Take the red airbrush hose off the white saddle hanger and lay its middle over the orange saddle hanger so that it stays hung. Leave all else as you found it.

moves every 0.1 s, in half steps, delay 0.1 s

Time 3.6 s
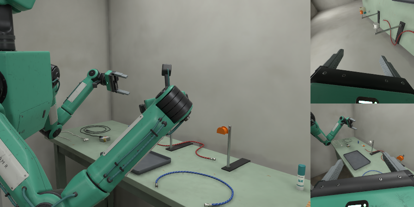C510 R505540471489517598597479515110e442590399 L473545634586520453508585551094e364599625

L586488463523524497500
L581490464524524499495
L575490466524524499500
L571490467523526497495
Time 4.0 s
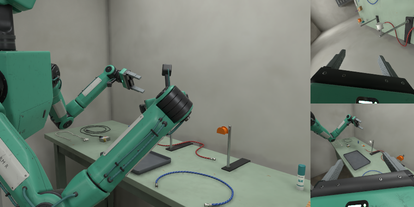C510 R505540471489517598597479515110e442590399 L489544627577528443519576562089e377588637

L566492468523526497500
L565492469526524497495
L563492471526524497500
L560492473523526497495
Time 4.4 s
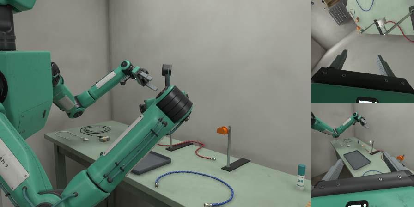C510 R505540471489517598597479515110e442590399 L504543621565539435533562571079e391574646

L557494473523526497500
L557494473526524497495
L557492475526524497500
L555492477525526496495
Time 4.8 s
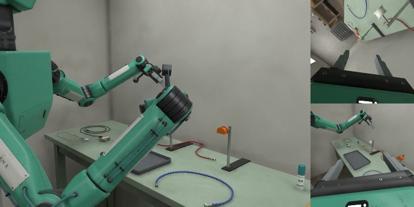C510 R505540471489517598597479515110e442590399 L519543615551552431551546573064e407560649

L554494475523526497500
L556494474524524499495
L554494475526524497500
L553496476526526497495
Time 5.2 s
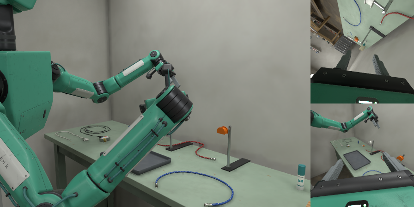C510 R505540471489517598597479515110e442590399 L532542611538564433566532568054e428555642

L550498476526526497500
R497498500 L548500477525524496495
L545506480525524496500
L541512481526524497494
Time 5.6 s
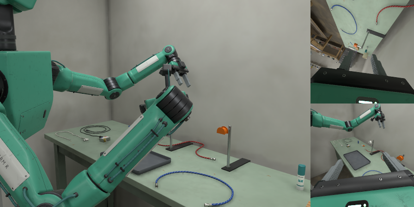C510 R505540471489517598597479515110e442590399 L542543607528574439578520560049e445548633

L536520482526524497500
L529530485526526497495
L520540487526526497500
L514550489525524496497
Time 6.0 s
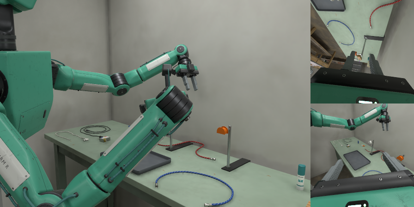C510 R505540471489517598597479515110e442590400 L550552604517585451590507544035e455543625

L510560490525524496500
L507568492526526497500
R498498497 L505574491526526497500
L503580490526524497500
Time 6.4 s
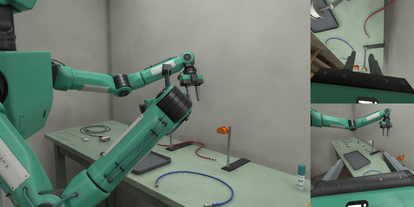C510 R505540471489517598597479515110e442590399 L552568603511593466597498526035e457545621

L503586490526524497500
L503592490523526497500
L503598490523524497500
L503602490522520498500e504528482
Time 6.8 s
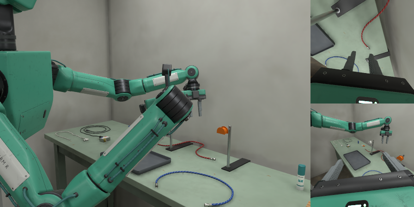C510 R505540471489517598597479515110e442590399 L553590601507598482600494506035e457552618

L504600486514514499500
L504594486509508498500
L503582488
L501570489
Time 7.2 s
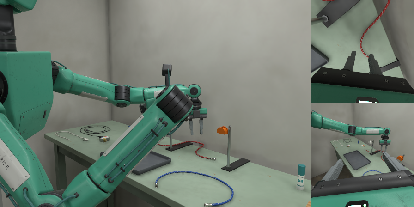C510 R505540471489517598597479515110e442590399 L554610598507599487600493500035e458559614

L500554490
L499536493
L499516496
hold
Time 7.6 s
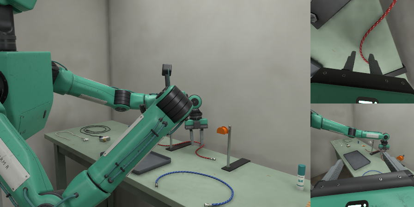C510 R505540471489517598597479515110e442591399 L555618597507599487600493500035e458562611

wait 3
L496496498
L496494498
L496494498
hold
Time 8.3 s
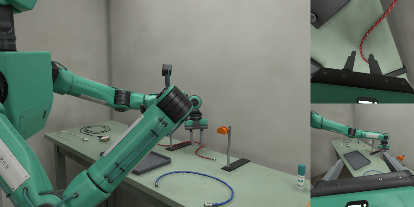C510 R505540471489517598597479515110e442591399 L555617597507599487600493501035e458562612

hold
hold
Le504486499
Le508470507
Le509462511
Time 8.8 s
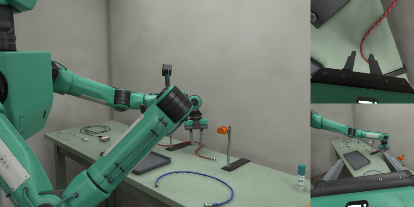C510 R505540471489517598597479515110e442590399 L555617597507599487600493501035e458559613

Le510460510
Le509462505
L499494498e511460501
Le514460499
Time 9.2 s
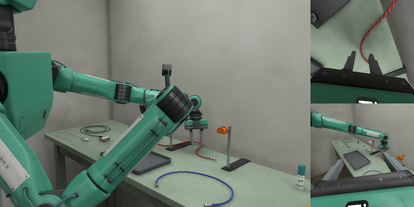C510 R505540471489517598597479515110e442590399 L555617597507599487600493501035e459550616

Le513460497
Le512462496
Le512464493
Le513464490
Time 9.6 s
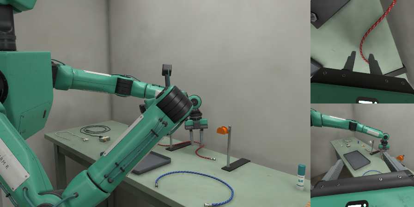C510 R505540471489517598597479515110e442590399 L555617597507599487600493501035e461541617

Le513464487
L499494498e513466484
Le518468481
Le517468479
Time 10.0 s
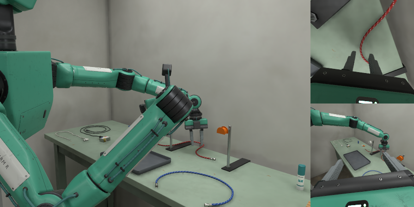C510 R505540471489517598597479515110e442591399 L555617597507599486600493501035e463533616

Le515468478
Le517472476
Le516472475
Le513476474
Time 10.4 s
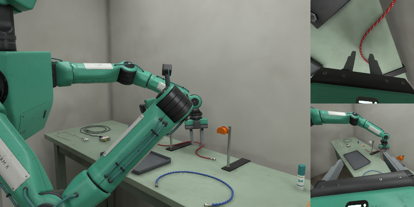C510 R505540471489517598597479515110e442591399 L555617597507599486600493501035e466525612

Le512488483
Re500500500 L497498500e509498485
hold
hold
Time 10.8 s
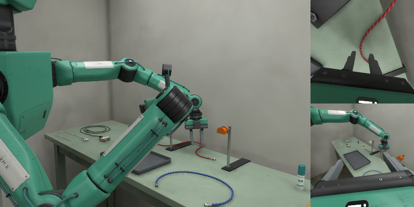C510 R505540471489517598597479515110e442590399 L555617597507599486600493501035e467522611

hold
L496500501
L496504501500500497500
L496506501
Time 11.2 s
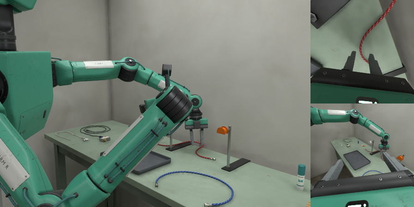C510 R505540471489517598597479515110e442590399 L554618597507599486600493501035e466523611

Re504498505 L496508501e502522499
L496508501e502526499
L496508501e503524498
L496508501e500520497
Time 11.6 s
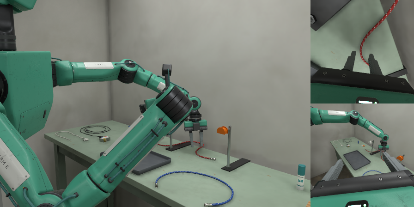C510 R505540471489517598597479515110e442590400 L554621598508599486600492501035e466526613

L496506501e503524498
L496506501500500500500
L494508502
L496508501
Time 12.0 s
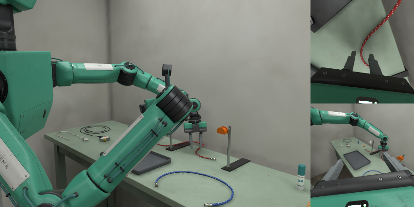C510 R505540471489517598597479515110e442590400 L554622598507599486600493501035e465529613

L494508499
L494508499
L496508501
L496506501
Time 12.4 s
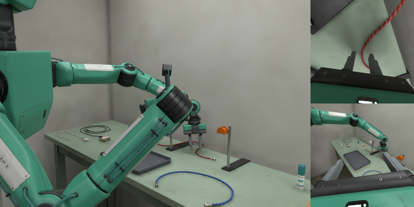C510 R505540471489517598597479515110e442590400 L553625599507599486600493501035e465530613

L497506500
L499506498
L499506496
L498506497
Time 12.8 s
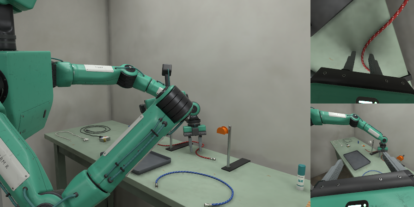C510 R505540471489517598597479515110e442590400 L553627598507599486600493501035e465532613

L498508497
L498508497
L498506497
L497498500
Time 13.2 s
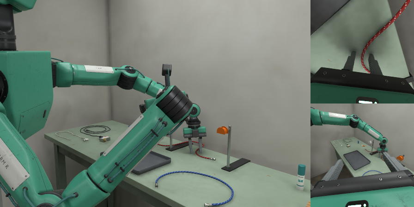C510 R505540471489517598597479515110e442590400 L553628598507599486600493501035e466533612

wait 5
L499496498
L499496498500500500465
hold
hold
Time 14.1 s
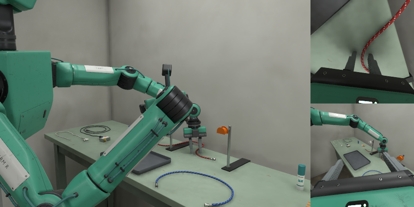C510 R505540471489517598597479515110e442590400 L554628598507599486600493501010e466533612

hold
hold
hold
L497476500
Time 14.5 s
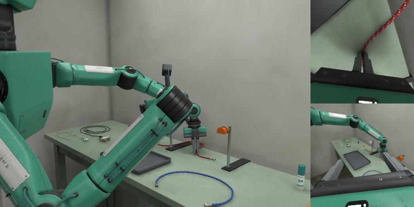C510 R505540471489517598597479515110e442590400 L554628598507599486600493501005e466533612

L496450498
L496428498
L498414497e496456511
L500404497502496499500e492448509
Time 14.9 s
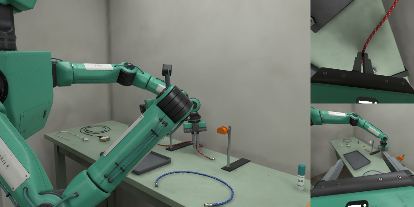C510 R505540471488517598597479515110e442590399 L554614598508599486600492501005e463524616

L498398497500490497500e488446514
L495398494500486497500e482458519
L493396491500482497500e479460519
L490398487499478496500e481454515
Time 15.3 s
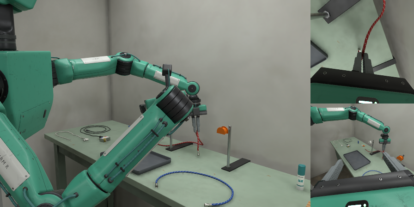C510 R505540471489516598597479515110e442590399 L553595597511599488599490509005e458513621

L489396486499476493500e480448513
L490396485499476493500e481448508
L489398486501474494500e484450502
L489400486501474494500e484452500
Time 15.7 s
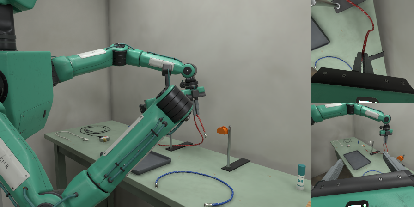C510 R505540471488516598597479515110e442590400 L552573595518598490595485528005e452500625

L490398485499474493500e485452497
L489396486499474493500e485454494
L489396486501474494500e487454490
L488398484501474494500e490456487
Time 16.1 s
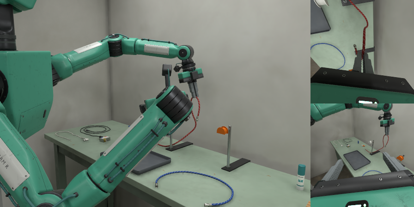C510 R505540471488517598597479515110e442590400 L549547591525597495585480549005e448489625

L488398484501476494500e490458485
L486400486501478494500e492458481
L485402484501480494500e491456479
L467410475501484494500e484458487
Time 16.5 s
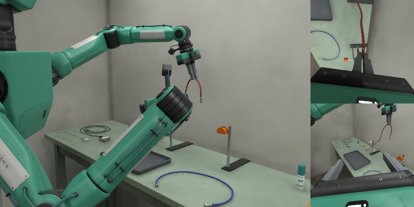C510 R505540471488516598597479515110e442590400 L547526588530595501574476563005e444479622

L448424467500488497500e476464496
L429446464502492499500e466472509
L414468468e459482522
L412484485e457502536
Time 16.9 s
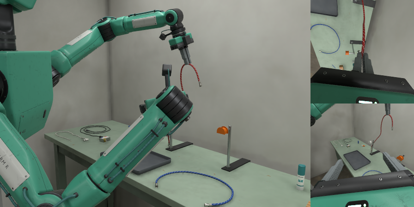C510 R505540471488516598597479515110e442590400 L533513581532595504569474567005e435472625

L418494499e463524544
L431500503
L447500504
L468498502
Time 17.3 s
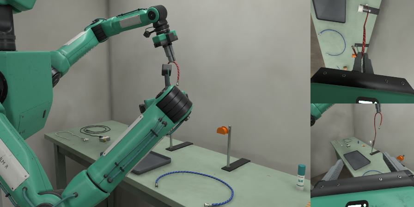C510 R505540471489517598597479515110e442590400 L519513581532595504570474567005e427476634

hold
hold
hold
hold
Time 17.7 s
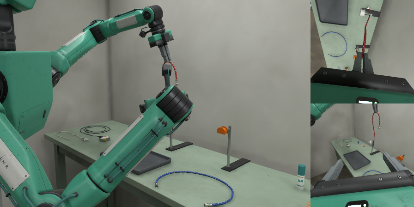C510 R505540471489517598597479515110e442590400 L517513582531595503570475567005e426477635

hold
hold
hold
hold
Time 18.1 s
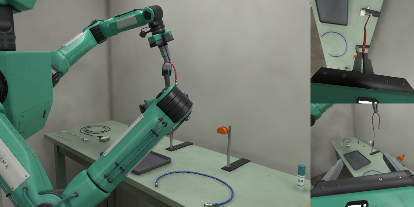C510 R505540471489517598597479515110e442590400 L516513582531595503570475567005e426477635

hold
hold
hold
hold
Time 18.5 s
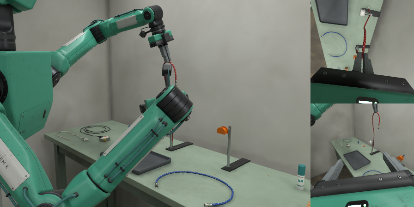C510 R505540471489517598597479515110e442590400 L517513582531595503570475567005e426477635

hold
hold
hold
hold
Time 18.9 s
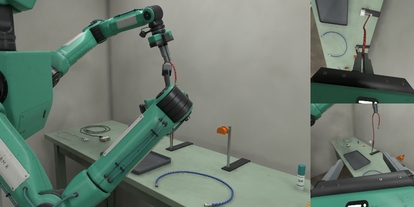C510 R505540471489517598597479515110e442590400 L517513582531595503570475567005e426477635

hold
hold
hold
hold
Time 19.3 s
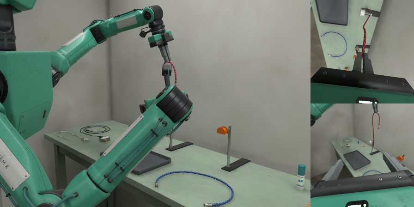C510 R505540471489517598597479515110e442590400 L517513582531595503570475567005e426477635

hold
hold
hold
hold
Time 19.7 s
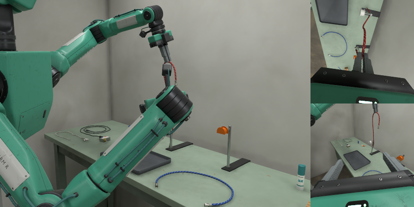C510 R505540471489517598597479515110e442590400 L517513582531595503570475567005e426477635

hold
hold
hold
hold
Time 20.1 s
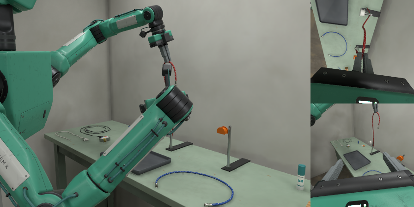C510 R505540471489517598597479515110e442590400 L517513582531595503570475567005e426477635

hold
hold
hold
hold
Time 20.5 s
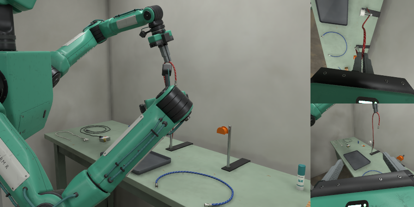C510 R505540471489517598597479515110e442590400 L517513582531595503570475567005e426477635

hold
hold
hold
hold
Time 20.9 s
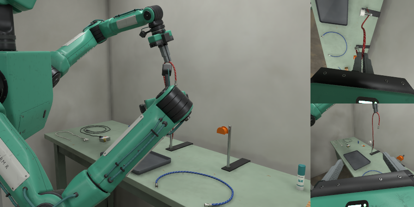C510 R505540471489517598597479515110e442590400 L517513582531595503570475567005e426477635

hold
hold
hold
hold
